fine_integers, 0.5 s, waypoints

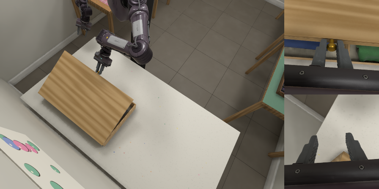R 356 -174 176, 41 0 -91, -80 48 -35, 50. L 382 295 273, 55 27 -79, 43 -90 0, 17. Base. Camera 477 921 1208, -27 -33 -90, -88 48 9
35643,-17360,17636,-14045,23814,-2951,4993,38160,29516,27323,-27726,-6289,-9423,1720,0,0,0

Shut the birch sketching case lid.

35672,-17387,17639,-14047,23816,-2940,4993,37030,28625,24354,-27953,-6431,-9089,0,23,-7,-2
